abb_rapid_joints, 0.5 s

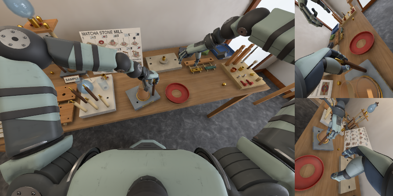R joints 135 41 44 84 36 -49 -98, 543 -214 262, 1 0 -100, 33 94 0, 64, tips 12 1 105, 20 78 105, 5 78 106, -8 34 55. L joints 123 17 54 109 25 4 -48, 484 -34 154, 3 -5 -100, -63 78 -5, 11, tips 12 -33 104, 18 -58 106, 4 -56 106, -9 -34 56. Torso joints 688. Base. Head 0 60. Camera 122 -1 624, 49 0 -87, 0 -100 0
T_ROB_R: MoveAbsJ [135.4,41.4,44.1,84.2,35.7,-48.5,-97.9], vmax, fine, tool0;
T_ROB_R: g_MoveTo 64.0;
T_ROB_R: Set_thumb [12.4,1.2,104.7];
T_ROB_R: Set_index [20.2,77.8,105.4];
T_ROB_R: Set_middle [5.3,77.8,105.6];
T_ROB_R: Set_ring [-8.4,34.1,55.4];
T_ROB_L: MoveAbsJ [123.5,17.1,53.9,108.8,25.1,3.6,-47.5], vmax, fine, tool0;
T_ROB_L: g_MoveTo 11.1;
T_ROB_L: Set_thumb [11.5,-33.4,104.2];
T_ROB_L: Set_index [18.0,-58.4,106.1];
T_ROB_L: Set_middle [3.7,-55.8,105.8];
T_ROB_L: Set_ring [-8.6,-34.0,55.8];
Set_torso [688.4];
Set_base [0.0,0.0,0.0];
Set_head [0.1,60.2];

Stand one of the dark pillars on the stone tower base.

T_ROB_R: g_MoveTo 64.1;
T_ROB_R: Set_thumb [12.3,1.4,104.7];
T_ROB_R: Set_index [20.2,78.0,105.4];
T_ROB_R: Set_middle [5.3,78.1,105.6];
T_ROB_R: Set_ring [-8.4,34.0,55.5];
T_ROB_L: MoveAbsJ [123.5,17.1,53.9,108.8,25.1,3.5,-47.5], vmax, fine, tool0;
T_ROB_L: g_MoveTo 14.3;
T_ROB_L: Set_thumb [11.5,-32.5,104.2];
T_ROB_L: Set_index [18.2,-61.0,106.4];
T_ROB_L: Set_middle [3.6,-57.9,106.0];
T_ROB_L: Set_ring [-8.1,-34.0,55.6];
Set_base [0.0,0.3,0.0];
Set_head [0.2,60.1];
